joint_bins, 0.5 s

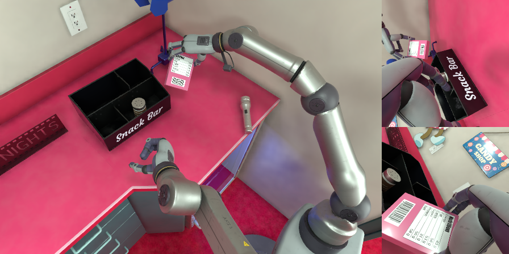R joints 3 35 48 8 36 -53, 733 -365 192, 50 -11 -86, 78 48 40, 82, tips 17 3 137, 27 101 138, 5 101 138, -11 28 71. L joints -27 26 101 -55 4 -41, 642 30 171, 85 13 -51, -6 99 14, 32, tips 16 -14 137, 26 -88 138, 5 -37 98, -11 -31 88. Camera 364 262 851, 25 -49 -84, -87 -50 3

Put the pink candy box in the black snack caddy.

107 132 127 133 108 67 163 128 128 128 128 128 128 128 128 128 128 128 128 128 128 128 128 128 128 77 128 128 128 128 128 128 128 128 128 128 128 128
